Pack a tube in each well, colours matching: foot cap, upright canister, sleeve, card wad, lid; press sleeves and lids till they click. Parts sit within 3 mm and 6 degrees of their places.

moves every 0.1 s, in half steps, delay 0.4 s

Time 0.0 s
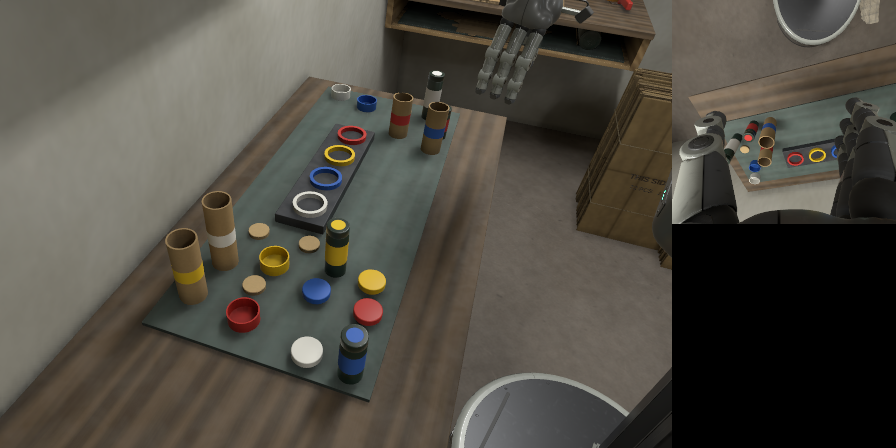C542 R596606491500600500442500419152t500408676i530590678m500590678r470590678e631476422

hold
B500500496
B500500484
B500500468
R504500503 B500500453
B500500443
B500500436
B500500432
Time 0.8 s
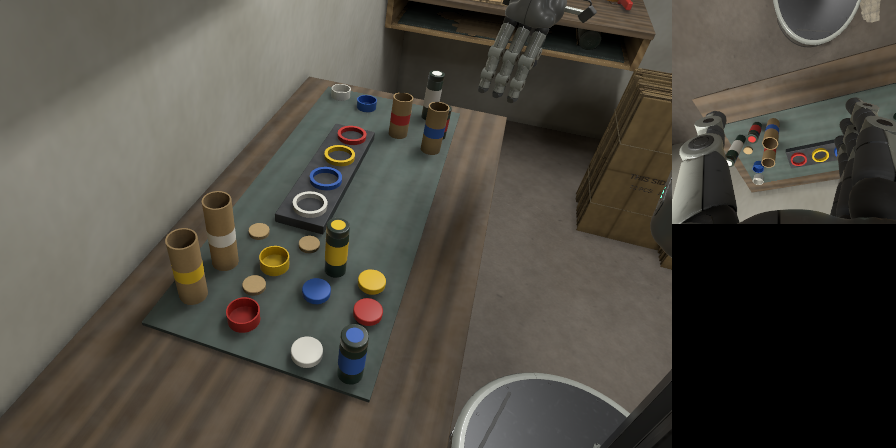C542 R600606493500600500439500421152t500408676i530590678m500590678r470590678e632476423

B500500432
R502500500 B500500436
B500500444
B500500455
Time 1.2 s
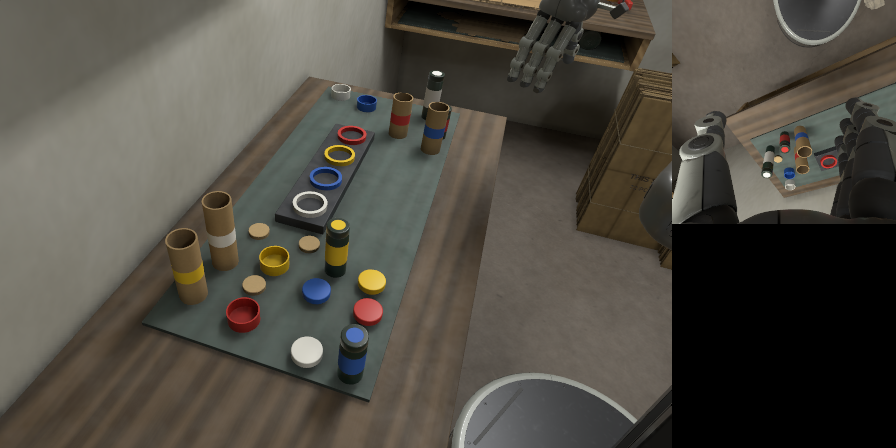C542 R622606504500600500426500433152t500408676i530590678m500590678r470590678e640476428

R496500499 B500500469
B500500484
R496500499 B504500499
B513500510
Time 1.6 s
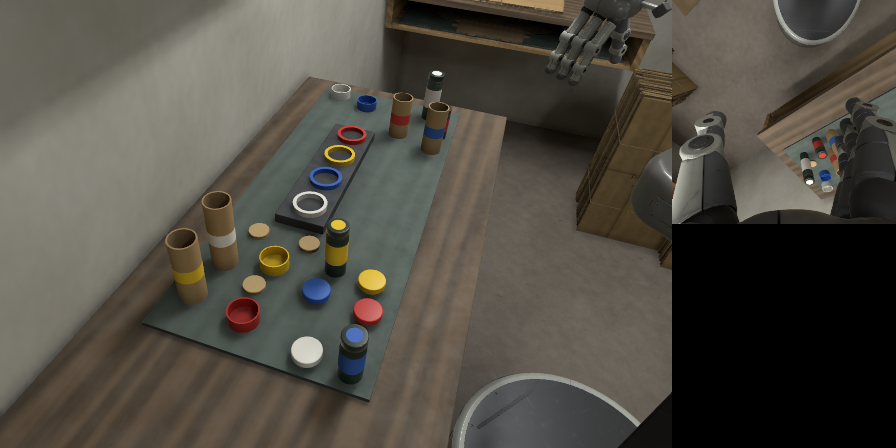C542 R646607510500600500415500448152t500408676i530590678m500590678r470590678e650476433

B525500519
B537501528
R495502503 B547502536
B554502540
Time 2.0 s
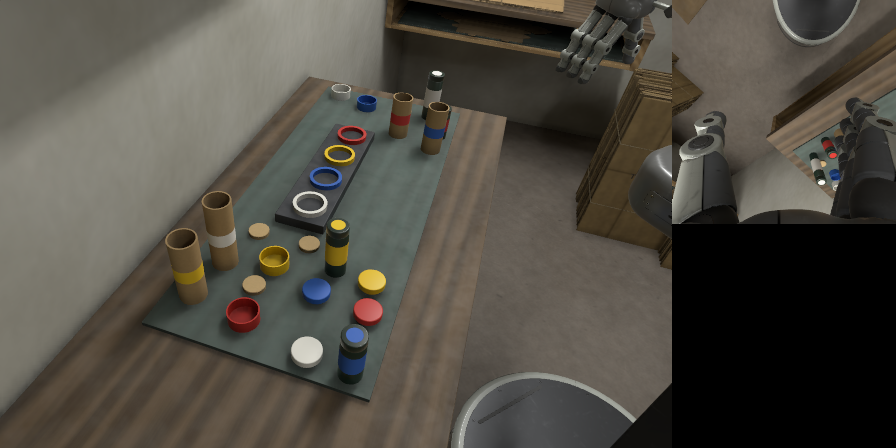C542 R650606512500600500413500451152t500408676i530590678m500590678r470590678e653476434

B559502542
B561503544
B561503545
B559502542
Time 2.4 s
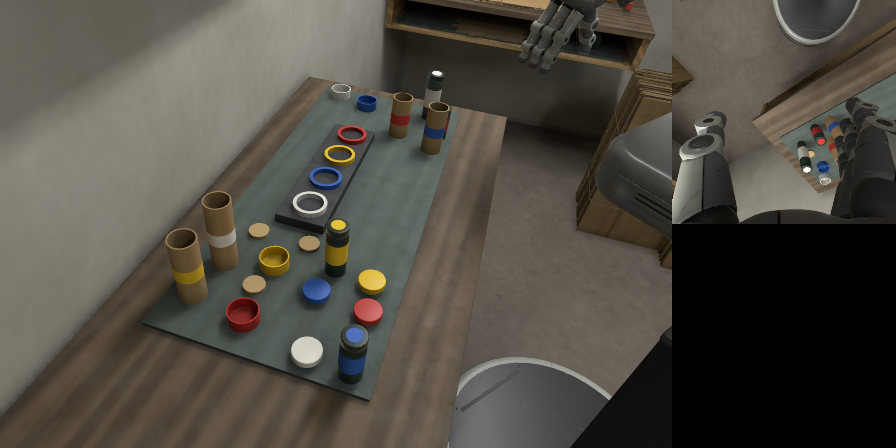C542 R628606525500600500418500443152t500408676i530590678m500590678r470590678e641476446

B554502538
B546502534
B536501526
B525501517
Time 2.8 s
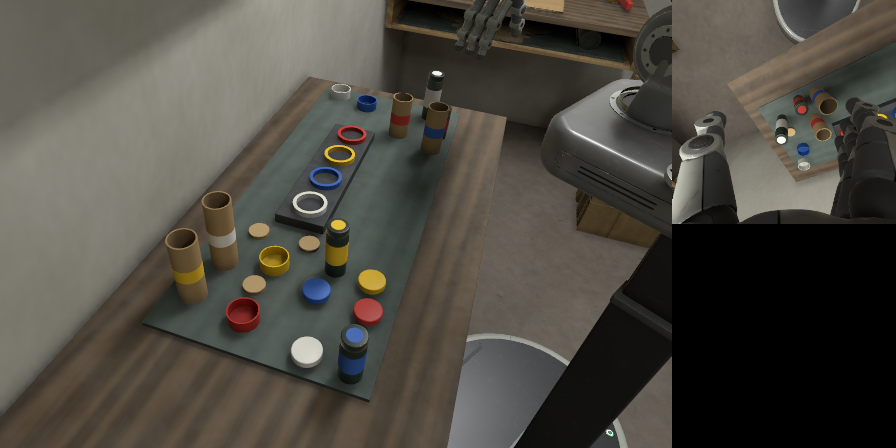C542 R594607541500600500426500432152t500408676i530590678m500590678r470590678e617476464

R506498499 B513500509
hold
hold
hold
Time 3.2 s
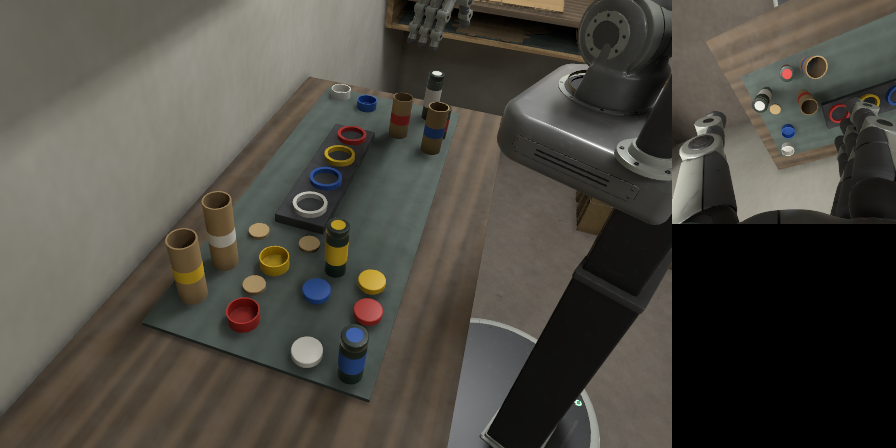C542 R569607549500600500433500426152t500408676i530590678m500590678r470590678e597476476

R498500500
hold
hold
Rt500501500i500499500m500499500r500499500
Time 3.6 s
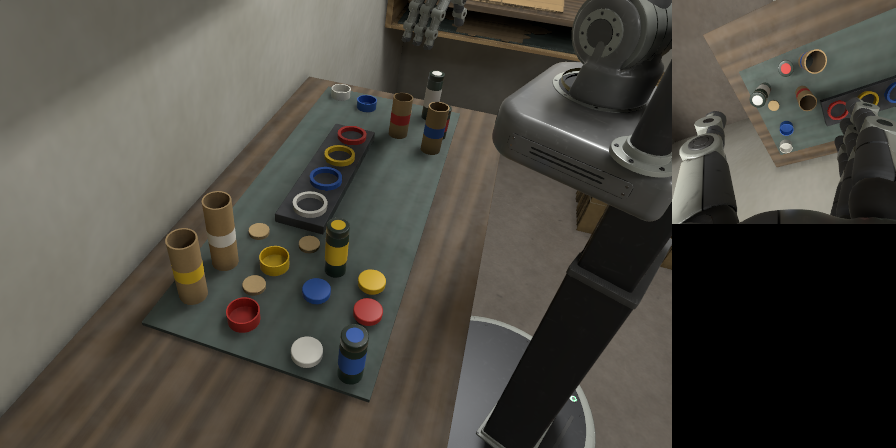C542 R567606550500600500434500425152t500408676i530590678m500590678r470590678e594476478

R500506500t500509500i500491500m500491500r500491500
R498514502500502500500t500512500i500488500m500488500r500488500
R495520503t500511499i500489499m500489499r500489499
R489524508500502500500t500508499i500490499m500490499r500490499
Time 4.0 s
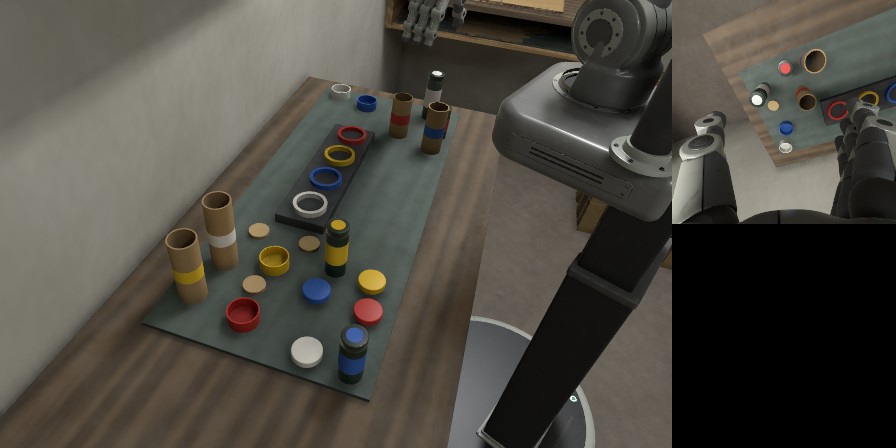C542 R567606550500600500434500425152t500408676i530590678m500590678r470590678e595476478

R484528512500502500500t500507500i500489500m500489500r500489500
R479530515500504500500t500506500i500488500m500488500r500488500
R477532516t500507500i500488500m500488500r500488500
R477534516502504500500t500507500i500488500m500488500r500488500
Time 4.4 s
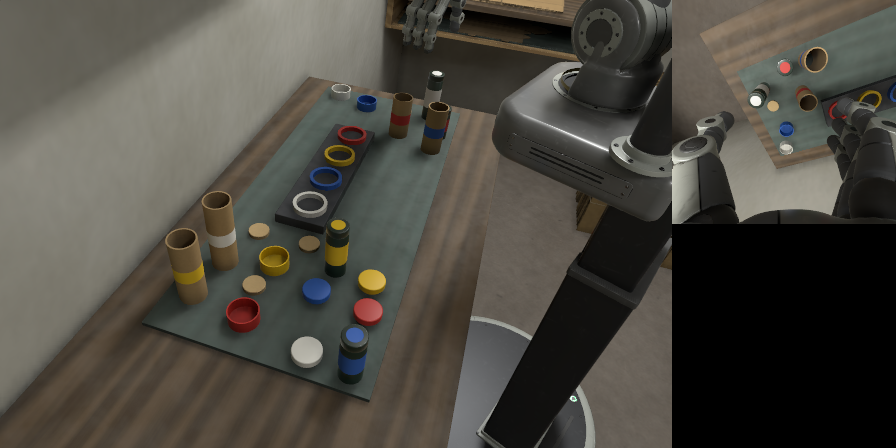C542 R566610551500600500433500426134t500420676i530577678m500577678r470577678e593477479

R474534520502506500500t500508499i500488500m500488500r500488500
R472536520500504500500t500509499i500488500m500488500r500488500
R470536519500504500500t500510499i500490500m500490500r500490500
R470536521500506502500t500510500i500495500m500495500r500495500
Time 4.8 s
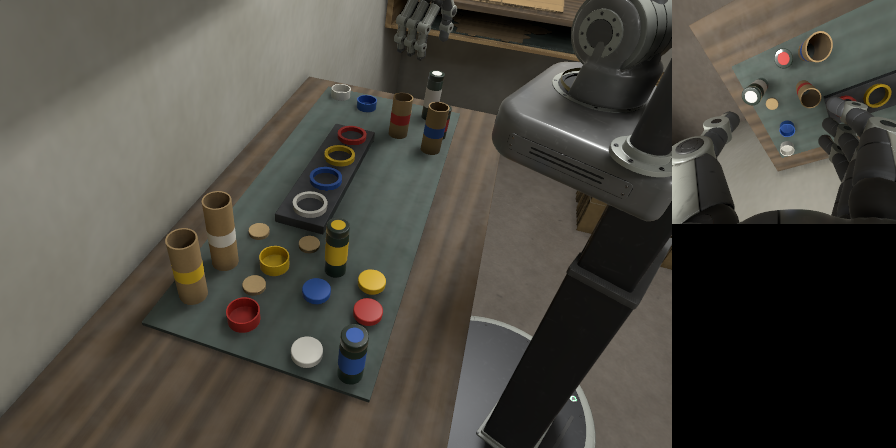C542 R561617554500600500431500428112t500427676i530563678m500563678r470563678e589481485

R470536521502506502500t500511500i500497500m500497500r500497500
R472538522502506500500t500511500i500498500m500498500r500498500
R470538521502506500500t500502500i500498500m500498500r500498500
R470538521500506500500t500513499i500491499m500491499r500491499
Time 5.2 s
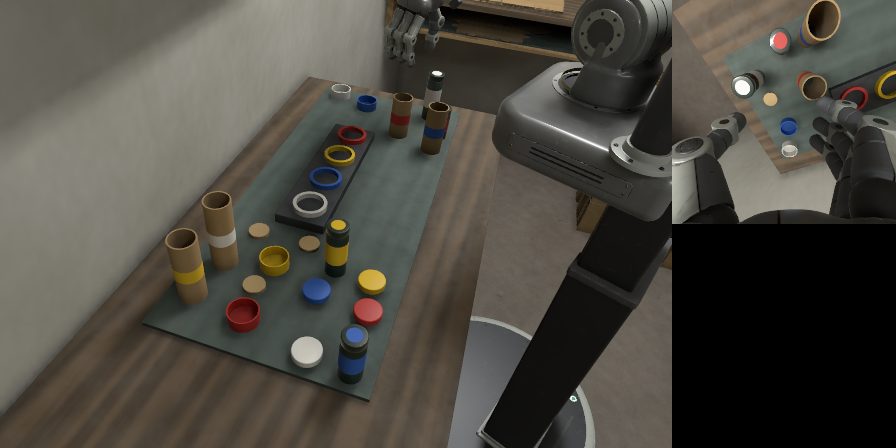C542 R555625558501600499428500431089t500437676i530550678m500550678r470550678e583487492

R470538521500506500500t500502500i500499500m500499500r500499500
R470538521t500516498i500493499m500493499r500493499
R470538521502504502500t500500501i500504500m500504500r500504500
R470538521502506502500
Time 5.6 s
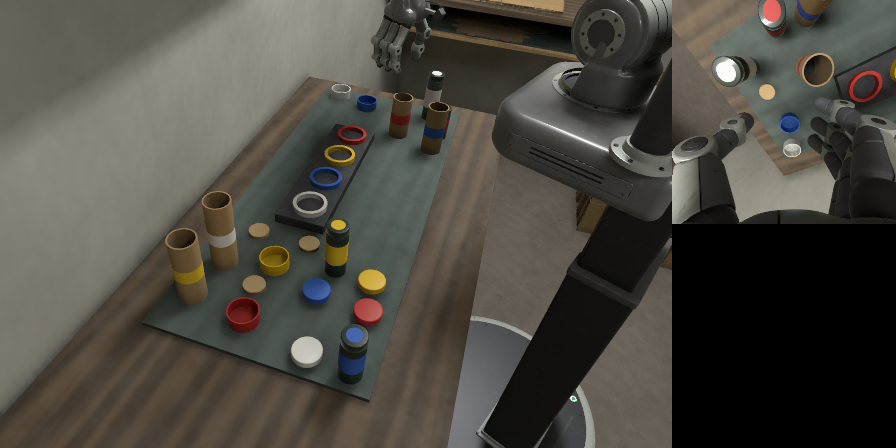C542 R548634563500600500425500434078t500446676i530547678m500547678r470547678e578494499

R472538522502506500500t500495501i500505501m500505501r500505501
R472538520500506500500
R473536518
R475536518502504500500
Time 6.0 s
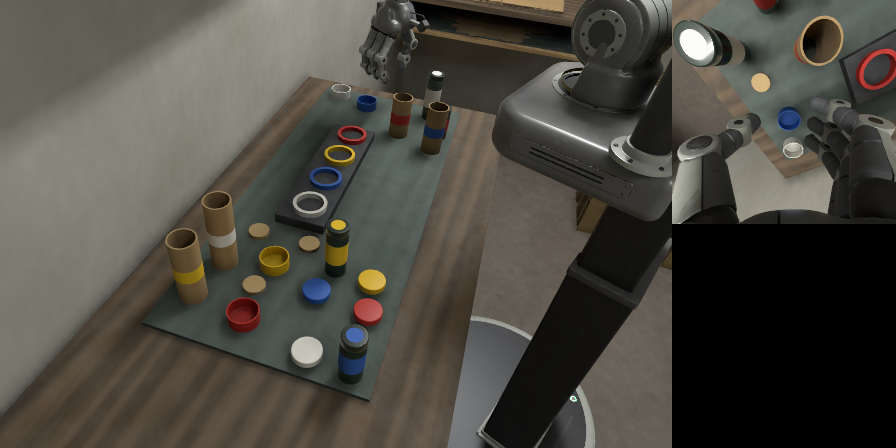C542 R542642568500600500422500437066t500455675i530544677m500544677r470544677e572503504

R477534516502504500500e476536510
R479534515502504502500e480534511
R484532514
R488530510500502500500
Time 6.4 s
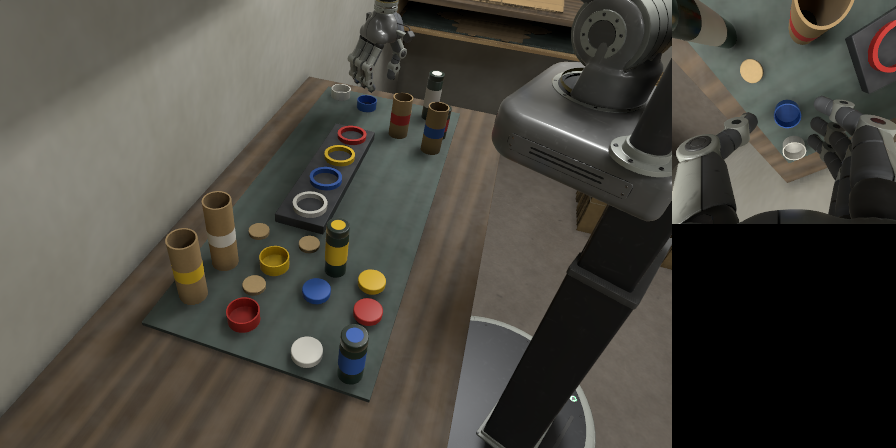C542 R535651573500600499420500440073t500451676i530548678m500548678r470548678e567512509

R493526505500502500500
R496524501
R500514498
hold
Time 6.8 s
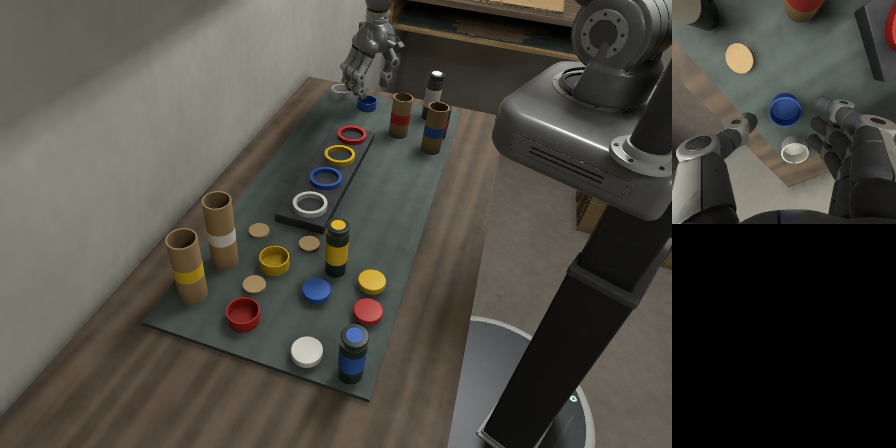C542 R531658576500600500418500443073t500451676i530548678m500548678r470548678e563520512

hold
hold
R500514500t500504500i500496500m500496500r500496500
R500528500t500512500i500488500m500488500r500488500
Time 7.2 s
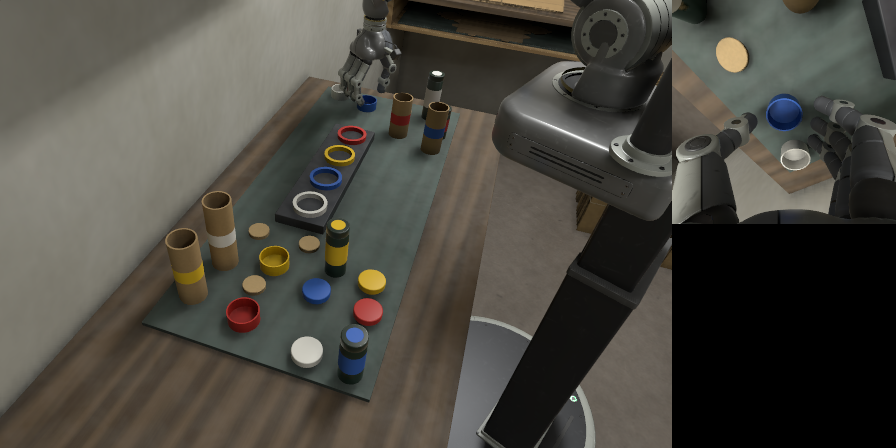C542 R530662576500600500418500443073t500451676i530548678m500548678r470548678e562524513

R500528500t500512500i500488500m500488500r500488500
R500518502t500511500i500488500m500488500r500488500
R502508502t500504499i500498499m500498499r500498499
Rt500505498i500499499m500497499r500499499
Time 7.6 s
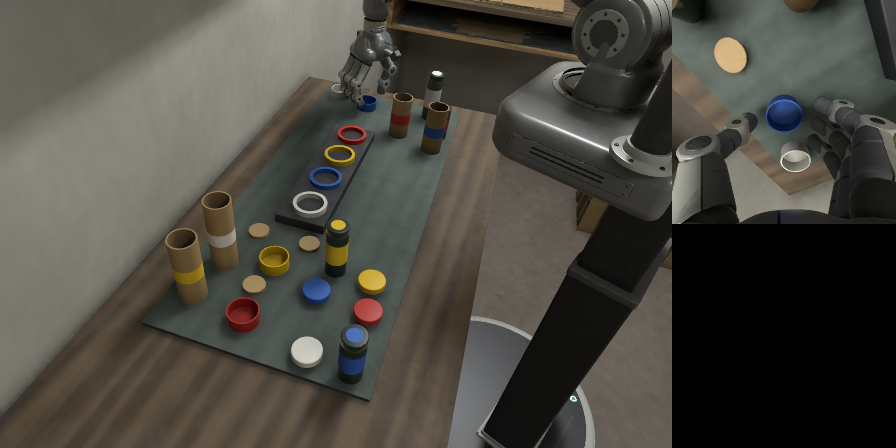C542 R531664576500600500418500443070t500452676i530546678m500546678r470546678e562524514

R500504500500502500500t500507498i500499499m500495499r500499499
R500502498
Rt500507499i500497500m500493499r500497500
hold
